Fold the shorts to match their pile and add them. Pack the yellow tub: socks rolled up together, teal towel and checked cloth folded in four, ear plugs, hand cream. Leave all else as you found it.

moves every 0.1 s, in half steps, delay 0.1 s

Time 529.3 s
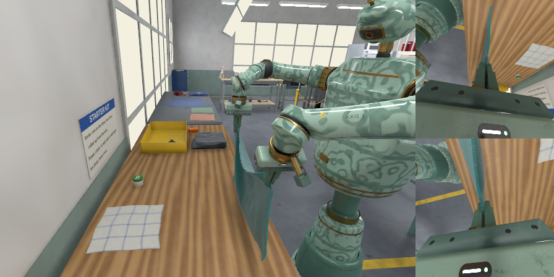C521 R538582495500600499400499491003e578515555 L548581387497588547400500493004e610513326

hold
hold
hold
hold
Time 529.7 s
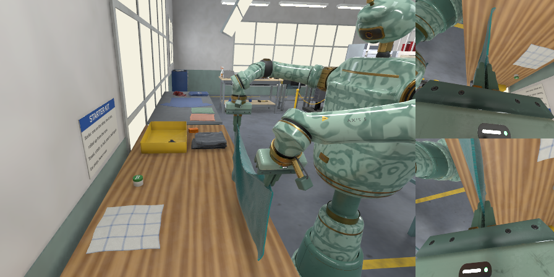C521 R538582495500600500400500491003e578515555 L548582387496588547400500491004e611513326

hold
hold
hold
hold
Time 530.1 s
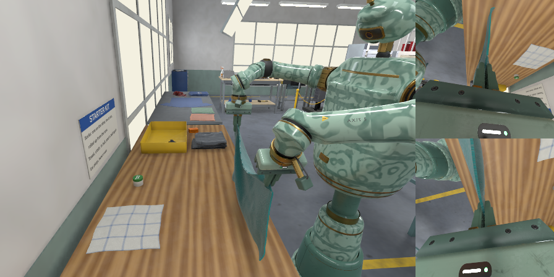C521 R538582495500600500400500491003e578515555 L548582387496588547400500491004e611513326

hold
hold
hold
R501508501e500516503 L500510500e499520499
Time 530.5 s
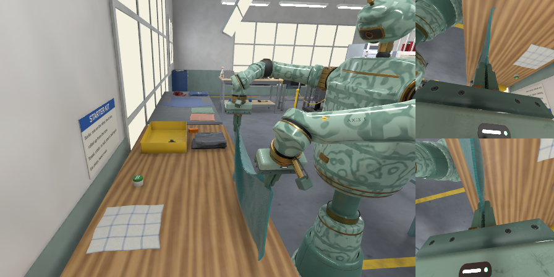C521 R538582495500600500400500491003e578515555 L548582387496588547400500491004e611513326

R501524501e498536504 L501524501e500544497
R500540500e497552503 L500540500e502562493
R500550500e497562503 L500550500500500500500e500572494
R500554500e496564504 L500554500e500574494
